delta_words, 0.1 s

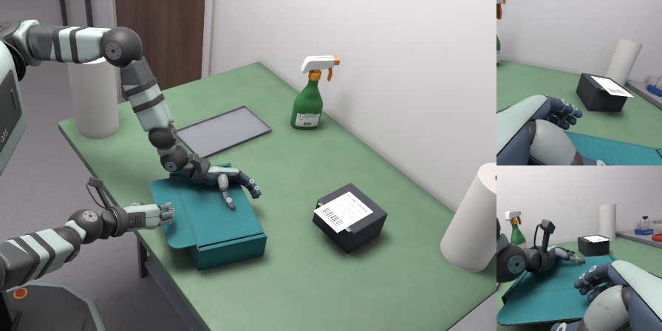R -128 907 856, 14 56 81, 99 -13 -9, 50, tips 12 8 104, 17 70 105, 4 71 105, -11 71 102. L 84 937 929, 59 41 -70, -77 0 -64, 70, tips 16 2 105, 18 -81 105, 3 -81 105, -10 -82 102. Base. Camera 1017, 7 66 75, 100 -10 0

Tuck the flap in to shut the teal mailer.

R left 22 down 7 away 15 tipnear 1 ccw 2 tipright 3 close 1t500500500i500500500m500500500r500501500 L left 2 down 8 near 2 tipaway 1 tipright 1 open 1t494500500i500500500m500500500r499501500 B500500500
